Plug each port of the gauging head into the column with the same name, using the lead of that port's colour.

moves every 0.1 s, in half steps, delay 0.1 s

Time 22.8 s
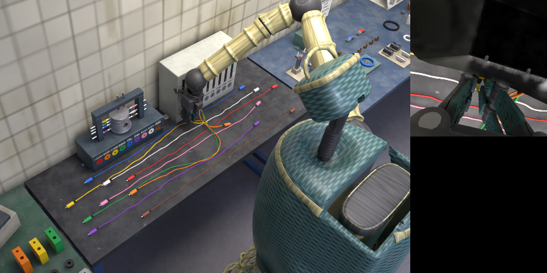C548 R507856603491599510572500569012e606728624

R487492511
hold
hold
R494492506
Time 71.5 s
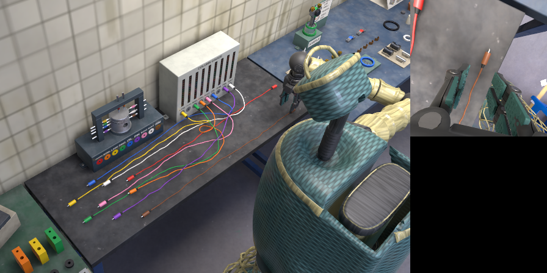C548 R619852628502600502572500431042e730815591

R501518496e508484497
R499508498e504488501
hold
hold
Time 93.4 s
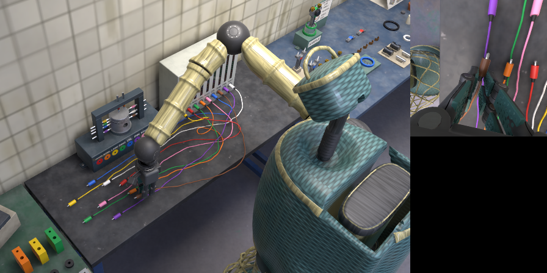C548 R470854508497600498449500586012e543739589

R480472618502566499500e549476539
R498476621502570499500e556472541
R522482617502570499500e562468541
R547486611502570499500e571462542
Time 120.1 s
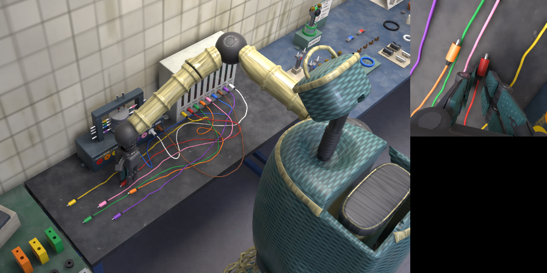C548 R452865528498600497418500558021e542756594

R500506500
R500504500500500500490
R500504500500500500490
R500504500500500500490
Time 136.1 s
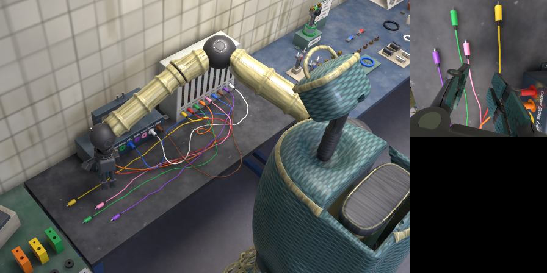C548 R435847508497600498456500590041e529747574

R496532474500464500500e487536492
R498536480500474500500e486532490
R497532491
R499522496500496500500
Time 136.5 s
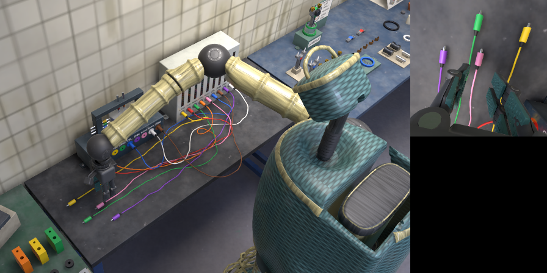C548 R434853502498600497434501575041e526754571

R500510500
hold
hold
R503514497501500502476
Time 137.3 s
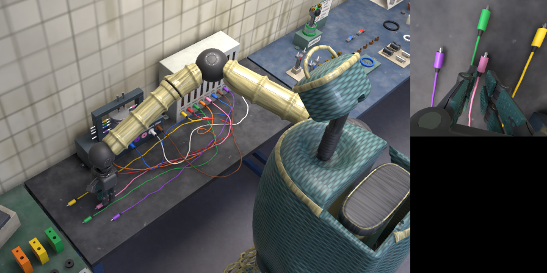C548 R434861501497600498431500572018e524758570

R500510500e502514506
R497504503e501506502
R494500506
R495508504
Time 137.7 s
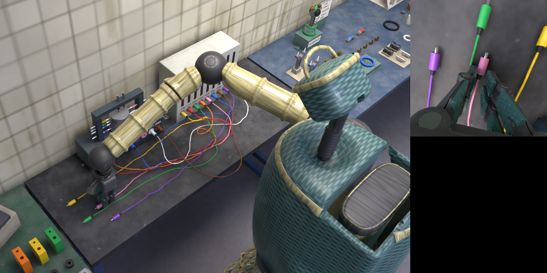C548 R434864501497600498431500572017e524760570

R498514501
R500510500
hold
R500504500500500500491
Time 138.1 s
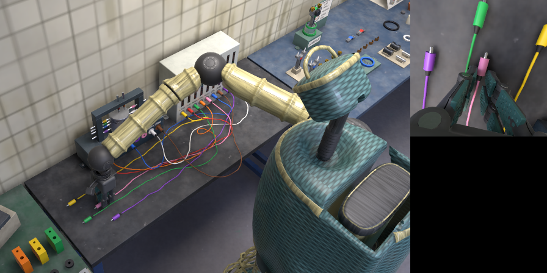C548 R433866501497600498431500572017e523761570

R500504500498500501491
R502504499498500501492
R502504499500500500493
R502504499500500500494
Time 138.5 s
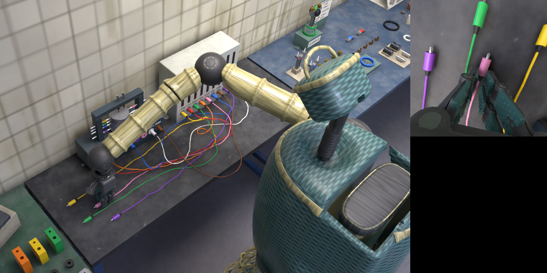C548 R433866501497600497431500572013e524761570

R500504500500500500494
hold
hold
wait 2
R502484499
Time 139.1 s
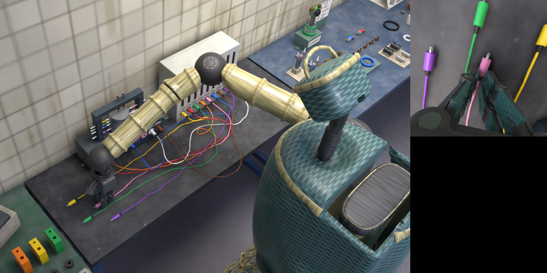C548 R433866501497600498431500572012e524761570

R506462504500504500500
R518434523500520500500e527452529
R536420545500536500500e544438549
R557432572498556501500e559430565
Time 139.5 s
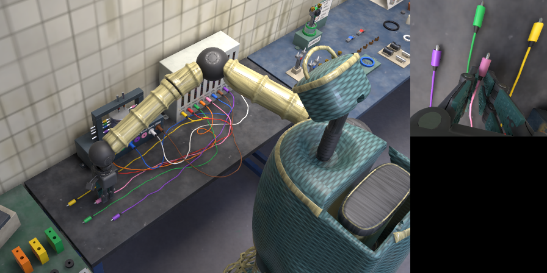C548 R435858503497600498436499577012e526755572

R574458589497570499500e570432572
R578480596499576498500e573438568
R579490598499578498500e573444560
R579496598499578498500e573448556
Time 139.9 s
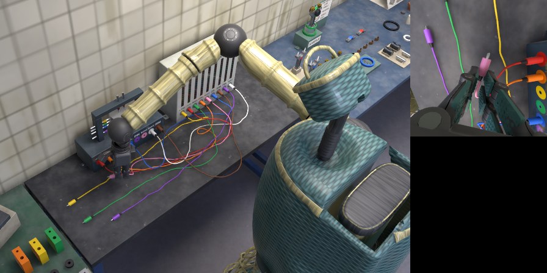C548 R447848518495600499472500596012e541740587

R578496596499576498500e574452551
R575498593502574499500e571456544
R569502589502570499500e565462537
R556508580501560497500e554472530
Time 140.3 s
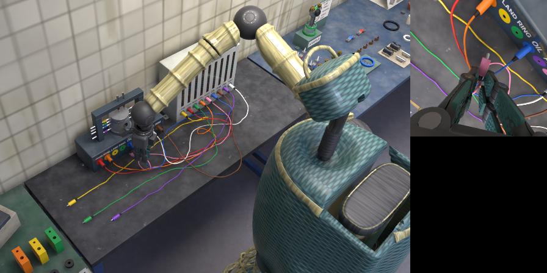C548 R466847542495600501536501593012e557729598

R545516572499550498500e542484524
R530526558500538500500e525498517
R513528544502526499500e510506511
R500526525502512499500
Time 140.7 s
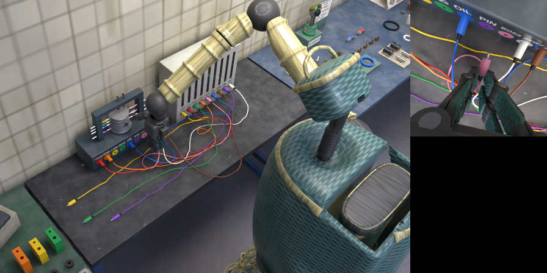C548 R476850558496600503569501573012e567726604

R494520513
R497512503
R500504500500500500500
hold
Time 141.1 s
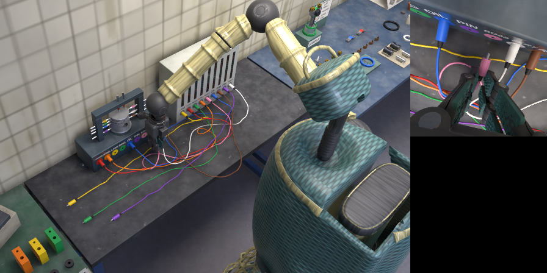C548 R476855562496600503572500569012e566728605

hold
hold
R490498508496500495500
R484498514493500492500
R484500516494498494500
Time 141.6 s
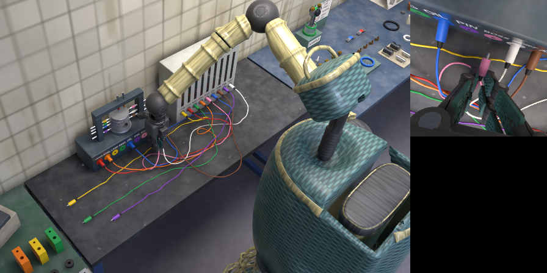C548 R475855562498600502573500569012e566729605

R489498512
R492498509
R494498506
R492500507
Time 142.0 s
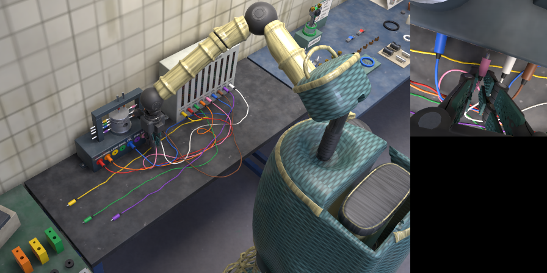C548 R472854565500600499572500569012e565732606

R490500509e499508503
R490500509503500501500e499508503
R489498512503500503500
R486496515503500503500
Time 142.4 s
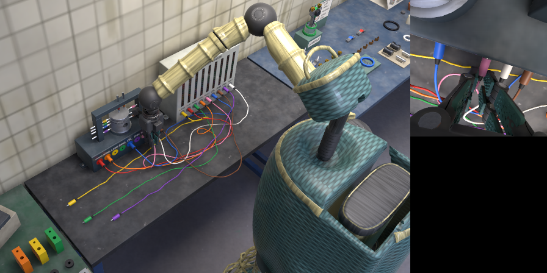C548 R471854566501600500572500569012e565733607

R484496516504500505500
R487496513
R487496513
hold
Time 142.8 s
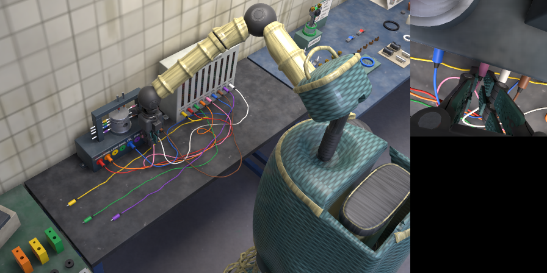C548 R470855568500600500572500569012e565734606

hold
hold
hold
hold
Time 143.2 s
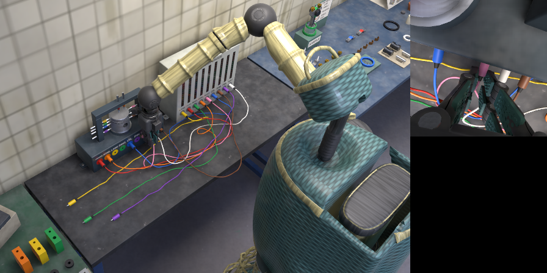C548 R470855568500600500572500569012e565734606

hold
hold
hold
R494494506
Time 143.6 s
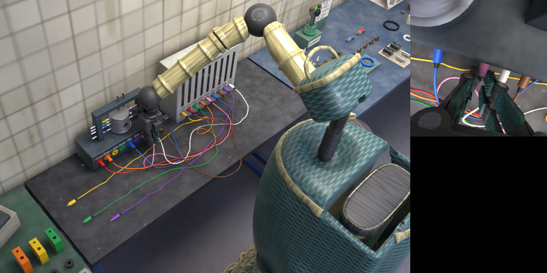C548 R470855568500600500572500569012e565734606

R498496501503500503510
R500494500
hold
hold
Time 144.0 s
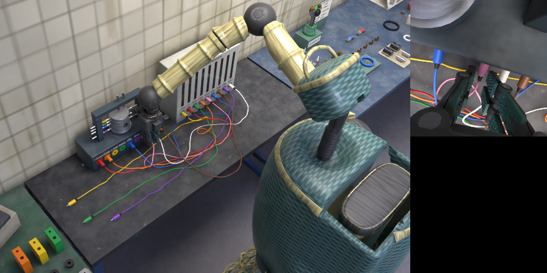C548 R470854568499600501572500569023e565732606

R499498498
R502484493
R503464482500494500519e509480497
R496452451500476500500e499480490
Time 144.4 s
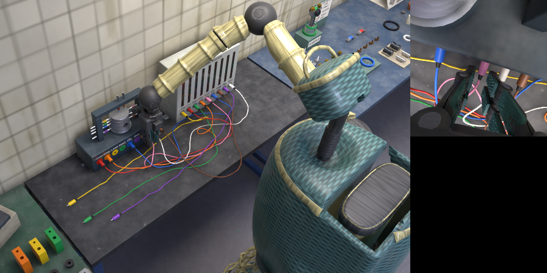C548 R470853567499600501572500569022e565731606

R487452418500456500500e482484478
R475470392500440500500e459496465
R466488379500430500500e443514460
R464502373500426500500e435526456
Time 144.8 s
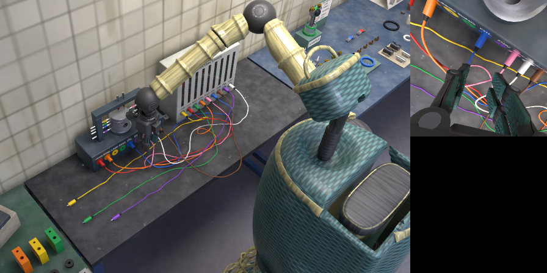C548 R467843551498600501548500588041e561728601

R462508373498426501500e434528452
R463510375499426503500e432534449
R463510375501426502500e434538448
R465512381500428500500e435540444
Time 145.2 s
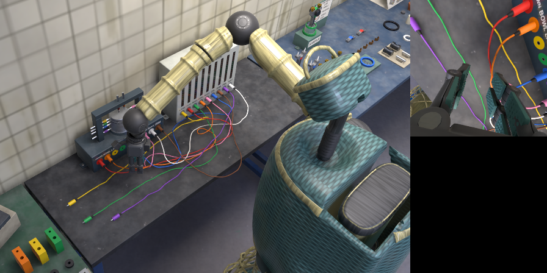C548 R459845524497600500493500600041e546734590

R468514391498434501500e441538444
R472522404498444501500e449540449
R478528421499452503500e456540456
R484534444499466503500
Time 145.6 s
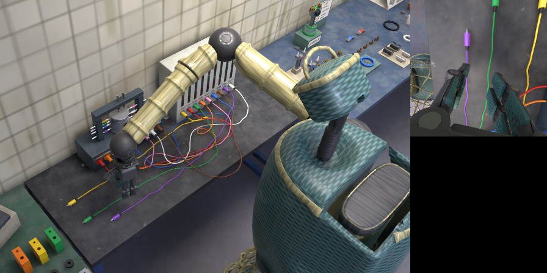C548 R452848499498600499446500584041e533743578

R489536466498480501500
R494532483498490501500
R498522494
R500510500
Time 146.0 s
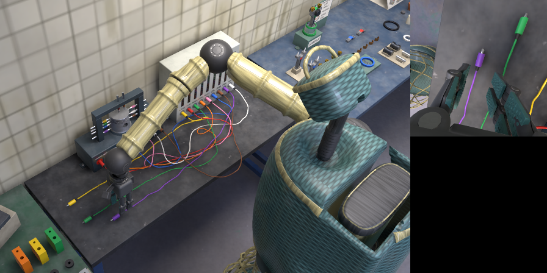C548 R450856490498600498432500573041e527749572

hold
R500500500
hold
R502502499500500500480
R503516495e494512496
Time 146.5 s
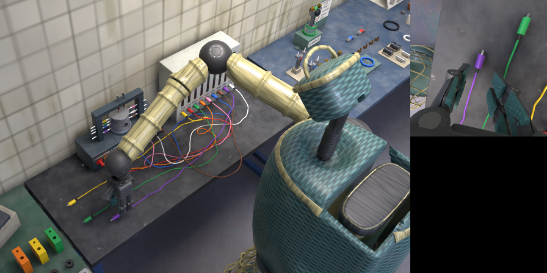C548 R450857490498600497432500573041e527750572

R503532489502502499500e491522492
R503538491
R501532496
R500522500
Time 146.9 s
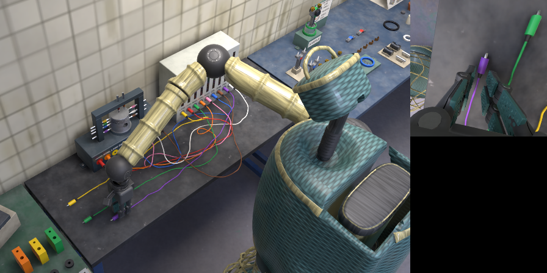C548 R450863489498600498432500573021e525753570

R500514500
hold
R499504498500500500490
R499504498500500500490
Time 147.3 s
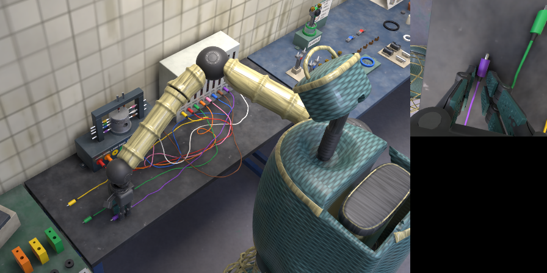C548 R450866489498600498432500574021e525755569

R500504500498500501490
R502504499498500501493
R502504499500500500493
R502504499500500500494
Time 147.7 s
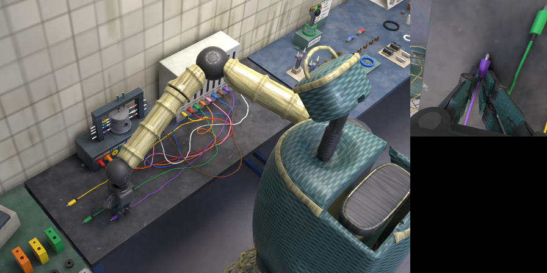C548 R450866489498600498432500574012e525755569

hold
hold
hold
hold
R496486506
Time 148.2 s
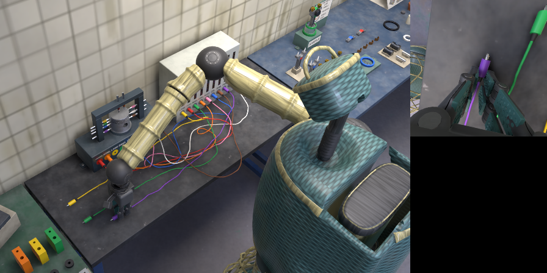C548 R450866489498600498432500574012e525755569

R491466518500506500500e511486513
R483446546500526500500e521472527
R480436574500546500500e530458534
R481442595500560500500e537456541
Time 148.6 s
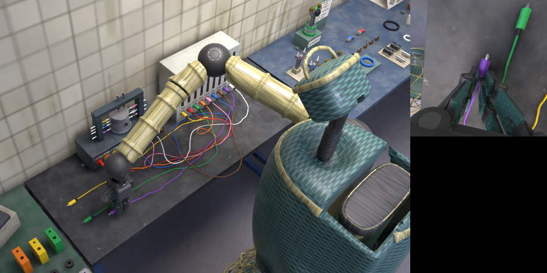C548 R449861491498600498436500576012e527751572

R489456601500570500500e539460540
R500468603500576500500e544458542
R519474603500576500500e548456543
R540482603502576499500e556454547
